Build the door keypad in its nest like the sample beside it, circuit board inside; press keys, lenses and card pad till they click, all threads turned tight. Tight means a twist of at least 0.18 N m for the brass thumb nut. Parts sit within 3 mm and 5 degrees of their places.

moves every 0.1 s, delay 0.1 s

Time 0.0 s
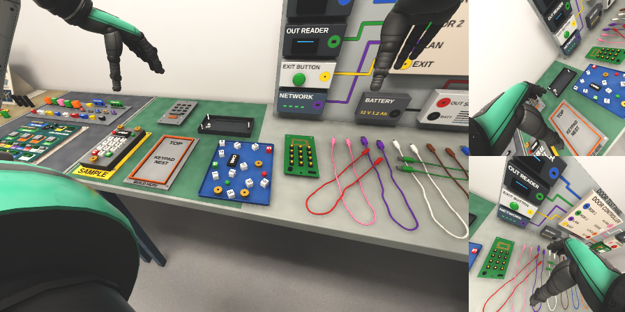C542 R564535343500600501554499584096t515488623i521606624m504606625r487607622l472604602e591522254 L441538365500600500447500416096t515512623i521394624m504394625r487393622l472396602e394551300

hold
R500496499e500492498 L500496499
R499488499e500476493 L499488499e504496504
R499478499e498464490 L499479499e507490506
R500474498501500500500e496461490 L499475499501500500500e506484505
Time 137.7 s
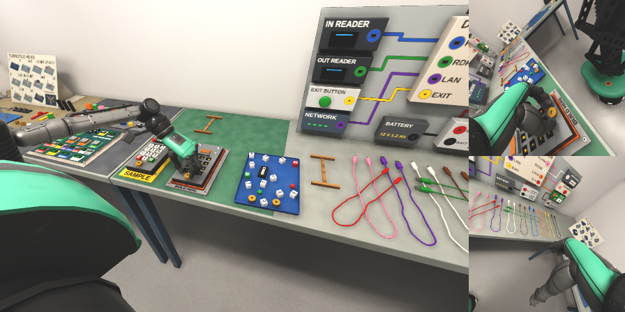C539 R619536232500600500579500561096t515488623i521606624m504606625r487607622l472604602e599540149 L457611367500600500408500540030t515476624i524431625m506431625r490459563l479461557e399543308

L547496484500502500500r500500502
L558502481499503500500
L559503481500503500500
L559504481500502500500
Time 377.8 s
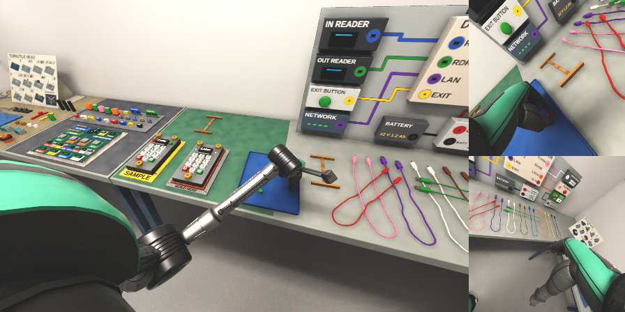C539 R619536232500600500579500561096t515488623i521606624m504606625r487607622l472604602e599540150 L543623360503600505451505413004t515469626i516444626m506456574r491460566l479461560e460601295

Lt502481494i503514494m500500497
L500500501m500500497r500500497l501499497
L500489501m500500497r500500497
L498474502m500500497l500500498
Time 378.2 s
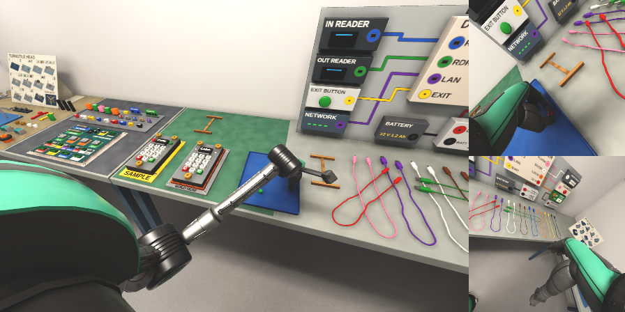C539 R619536232500600500579500561096t515488623i521606624m504606625r487607622l472604602e599540150 L543623359502600505451505413002t514467625i517444625m506456570r491460562l479460556e459601295

L489461506500501500500m500500497r499500497l500500498
L477458511
L462471519t504483495m500500497r500500497l500499498
L450488525500501500500
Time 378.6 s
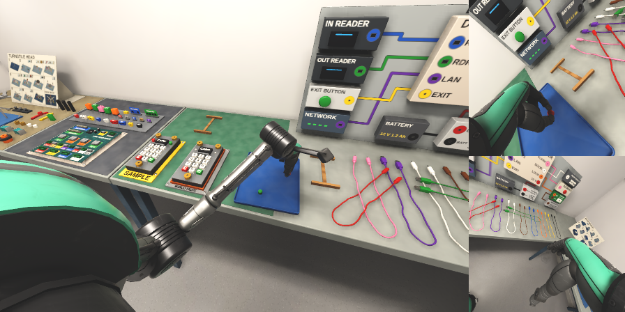C539 R619536232500600500579500561096t515488623i521606624m504606625r487607622l472604602e599540150 L538609362503600505451506413001t514466625i517443625m506456567r490460560l479460554e459599299

L444498529m500500497r500499498l500499498
L444500529500501500500
L444500529
L444499529500501500500t503484495m500499499r500499499l500499499
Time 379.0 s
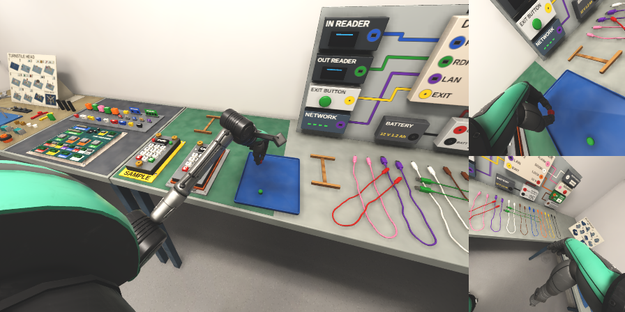C539 R619536232500600500579500561096t515488623i521606624m504606625r487607622l472604602e599540149 L516606373503600505450506414001t515466625i517443626m506456564r490459557l478459552e445597300

L444499529
L444500529500501501500
L444500529t503484495r499498499
L443500529500501500500
